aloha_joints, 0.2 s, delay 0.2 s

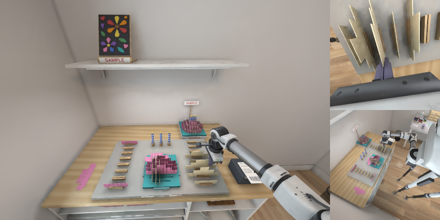R joints 85 90 -93 103 -91 86 -72, 658 -282 71, 0 0 -100, 100 0 0, 0. Torso joints 677. Base. Camera 261 -3 655, 87 -3 -49, -4 -100 0
[1.490, 1.573, -1.632, 1.797, -1.588, 1.508, -1.262, 0.00, 0.677, 0.000, 0.000, 0.000]

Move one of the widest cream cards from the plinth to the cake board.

[1.491, 1.562, -1.639, 1.794, -1.596, 1.500, -1.265, 0.00, 0.676, 0.000, 0.000, 0.000]
